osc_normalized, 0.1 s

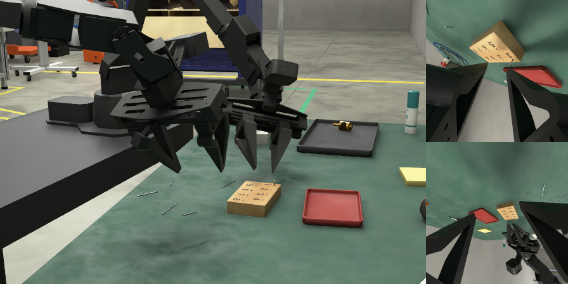R 492 -21 935, 21 48 -85, -98 12 -17, 66. L 509 191 876, 32 -73 -61, 80 55 -25, 30. Camera 820 -691 1162, -40 88 -26, 91 41 -1

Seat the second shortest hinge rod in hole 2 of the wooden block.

[0.000, 0.000, 0.000, 0.000, 0.000, 0.000, -1.00, -0.026, -0.028, 0.007, -0.015, 0.139, 0.081, 0.10]
